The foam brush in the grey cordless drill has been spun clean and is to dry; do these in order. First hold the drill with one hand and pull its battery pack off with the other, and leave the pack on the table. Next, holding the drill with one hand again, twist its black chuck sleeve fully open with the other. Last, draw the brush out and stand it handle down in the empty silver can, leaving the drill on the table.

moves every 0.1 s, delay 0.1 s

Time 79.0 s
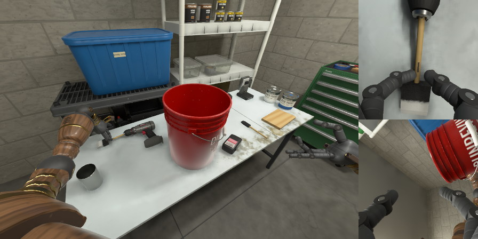C538 R619584345424469558449583478060t500461645i523602629m500539646r477602630e624613236 L393655410520596518549506413009t500517643i523400631m500490642r477401632e402599317 E515538

L501507501r500497498
L501503500
L501501500i500498498r500496496
Lr500497497
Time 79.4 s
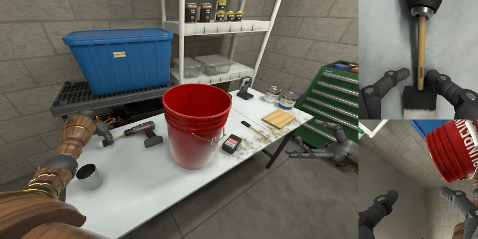C538 R619584345424469558449583478060t500461645i523602629m500539646r477602630e624613236 L393659411520596518548506413024t500522644i523402633m500480647r477400632e404599318 E515538

L500499500i500498498r500498498
Lt500497500i500495496m500504500
Lt500496500m500505500
Lm500505500
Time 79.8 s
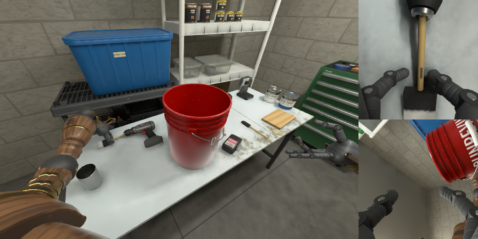C538 R619584345424469558449583478060t500461645i523602629m500539646r477602630e624613236 L394659411520596518548506413025t500522645i523403634m500479647r477398629e404599318 E515538

Lt500496500m500505500
Lt500496500m500505500
Lt500496500m500505500
Lt500496500m500505500
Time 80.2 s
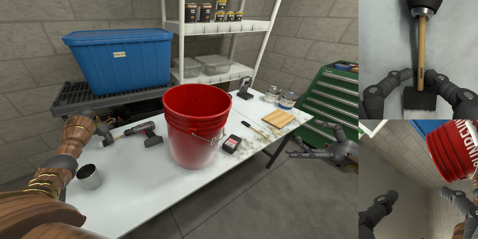C538 R619584345424469558449583478060t500461645i523602629m500539646r477602630e624613236 L393659411520596518548506413014t500518645i523399630m500486647r477398629e404599318 E515538

Lt500496500m500505500
Lt500496501m500505500
Lt500499500m500502499
Lt500493497i500501500m500513494r500503502
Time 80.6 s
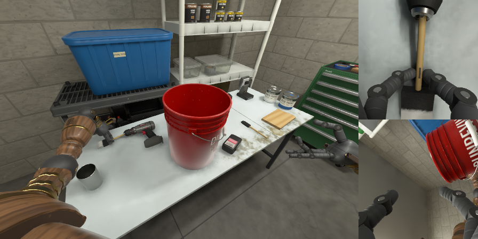C538 R619584345424469558449583478060t500461645i523602629m500539646r477602630e624613236 L393659411520596518548506413007t500514645i523398630m500490647r477398629e404599318 E515538

Lt500485492i500504503m500524486r500506505
Lt500480490i500506505m500530482r500506505
Li500506505r500506505
Li500504503r500506505
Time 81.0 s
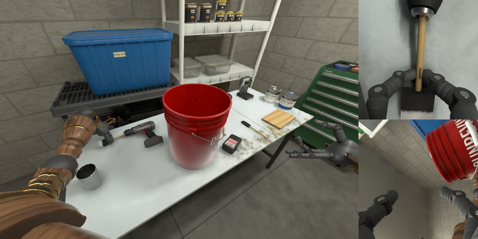C538 R619584345424469558449583478060t500461645i523602629m500539646r477602630e624613236 L393659411520596518548506413003t500513644i523405636m500492646r477402633e404599318 E515538

Li500504502m500529483r500507505
Li500503502r500507504
Li500503502r500507504
L497499498i500506503r500507504
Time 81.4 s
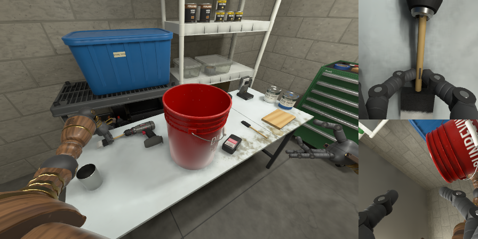C538 R619584345424469558449583478060t500461645i523602629m500539646r477602630e624613236 L393659411520596518549506413003t500512644i523410639m500492646r477410639e404599318 E515538

L493499496i500504502r500507504
L488500494i500503502r500507504
L484500491i500504502r500506503
L481499490
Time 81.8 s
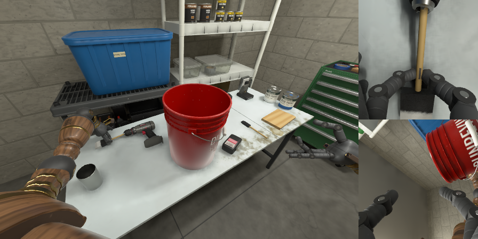C538 R619584345424469558449583478060t500461645i523602629m500539646r477602630e624613236 L391659410520596518548506413003t500512644i523415642m500492646r477418643e402599317 E515538

L481498490i500502501r500503501
L483492491i500502501
L486485492
L491476494500500501500
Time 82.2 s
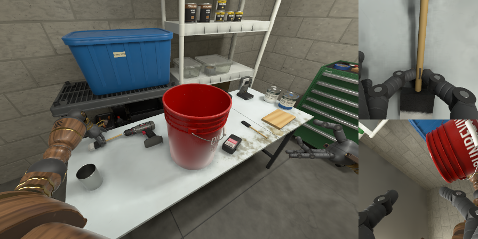C538 R619584345424469558449583478060t500461645i523602629m500539646r477602630e625613236 L383658406520596518548506413003t500512644i523418644m500492646r477422645e397598313 E515538

L496471495500501502500
L499474493499503506500
L502481491499505510500
L504487489499506514500
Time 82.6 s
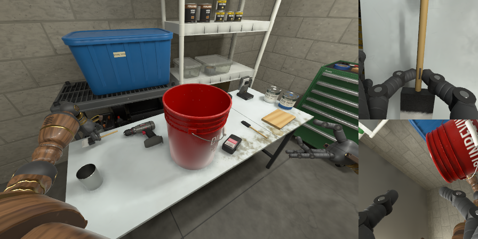C538 R619584345424469558449583478060t500461645i523602629m500539646r477602630e624613236 L380647403516597517546508412003t500512644i523420644m500492646r477423645e392597310 E515538

L506490488500506517500
L508490489500506517500
L508489490500506517500
L509487492501506518500
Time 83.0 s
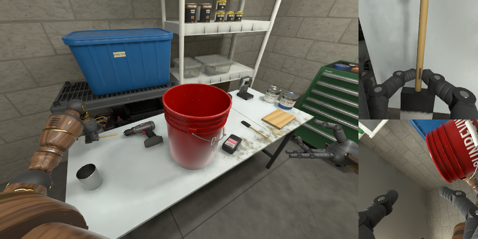C538 R619583345424469557449583478060t500461645i523602629m500539646r477602630e624613236 L382642398494598517535518408003t500512644i523420644m500492646r477423645e390602304 E515538

L510485493501506518500
L511483493501506518500
L511482493502506518500
L511482493502506517500
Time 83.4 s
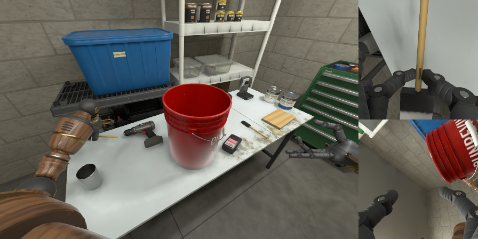C538 R619584345424469558449583478060t500461645i523602629m500539646r477602630e624613236 L386635395469593520520527406003t500512644i523420644m500492646r477423645e393607302 E515538

L511481492502506518500
L512480491501505518500
L512479491501505518500
L512478490501506518500
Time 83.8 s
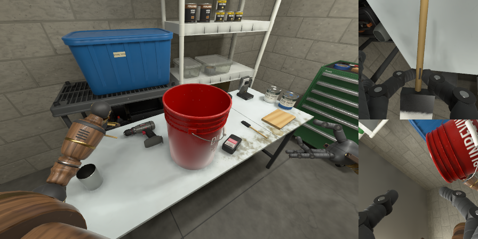C538 R619583345424469558449583478060t500461645i523602629m500539646r477602630e625613236 L390627391447581527503534406003t500512644i523420644m500492646r477423645e399614300 E515538

L512478488501506518500
L511478485501505518500
L511479482500505518500
L510480477498505518500
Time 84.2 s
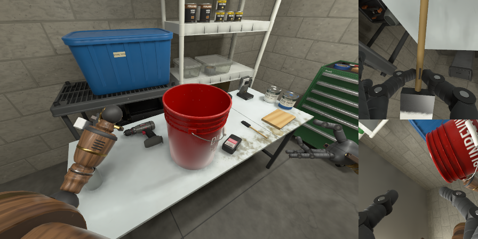C538 R619584345424469558449583478060t500461645i523602629m500539646r477602630e624613236 L395616386431563534485534407003t500512644i523420644m500492646r477423645e407622297 E515538

L508481473497505518500
L507483468496505518500
L505485463495505518500
L503489457494504517500
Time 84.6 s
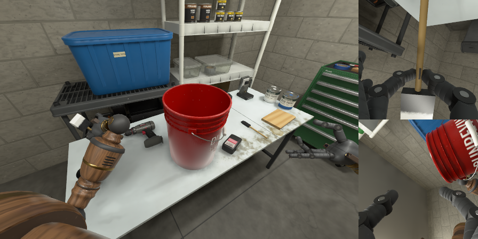C538 R619584345424469558449583478060t500461645i523602629m500539646r477602630e624613236 L399608374419544539469524408003t500512644i523420644m500492646r477423645e413629288 E515538

L501492452492503516500
L499496451491502514500
L497499453491501512500
L497501464493500509500
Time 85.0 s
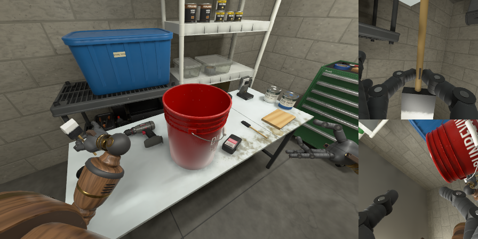C538 R619584345424469557449583478060t500461645i523602629m500539646r477602630e624613236 L399604354413528540460506408003t500512644i523420644m500492646r477423645e412635271 E515538

L498501477496500505500
L499501489498499502500
L499501497499499501500t500481490i500501500m500528484
hold
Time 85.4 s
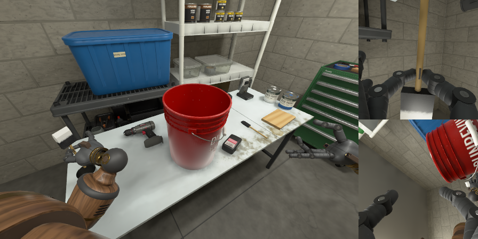C538 R619583345424469557449583478060t500461645i523602629m500539646r477602630e624613236 L399604343411523538460495409003t500512644i523420644m500492646r477423645e410636260 E515538

hold
Li500502501
L500501500
L500506500
